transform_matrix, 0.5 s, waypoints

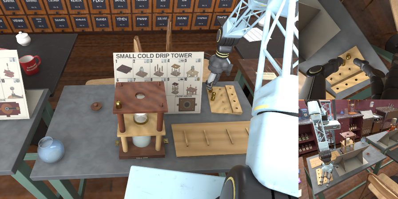R 819 -71 62, -1 1 -100, 85 -53 -1, 30, tips 0 -27 176, 30 124 157, 0 26 178, -30 124 157. Camera -33 167 765, 70 9 -71, 13 -99 1
matrix: 0.533 0.846 -0.006 0.819 0.846 -0.533 0.012 -0.071 0.007 -0.011 -1.000 0.062; gripper: 0.030; thumb: 0.000 -0.027 0.176; index: 0.030 0.124 0.157; middle: 0.000 0.026 0.178; ring: -0.030 0.124 0.157

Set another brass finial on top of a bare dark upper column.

matrix: 0.533 0.846 0.002 0.820 0.846 -0.533 0.003 -0.073 0.004 0.000 -1.000 0.030; ring: -0.030 0.125 0.157
